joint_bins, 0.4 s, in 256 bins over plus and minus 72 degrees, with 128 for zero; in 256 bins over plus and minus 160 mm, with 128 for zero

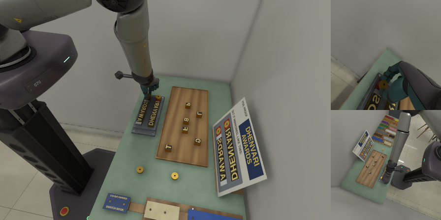R joints -1 77 31 108 -58 -8 -31, 331 294 51, 0 0 -100, -12 99 0, 20, tips 15 28 124, 24 62 126, 6 62 125, -10 40 65, -21 39 59. Torso joints 866. Base. Camera 546 -294 610, -14 67 -73, 98 22 1

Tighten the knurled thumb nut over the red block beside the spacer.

114 121 114 133 150 109 130 7 129 135 125 127 123 126 128 124 126 128 128 126 129 129 125 128 128 128 128
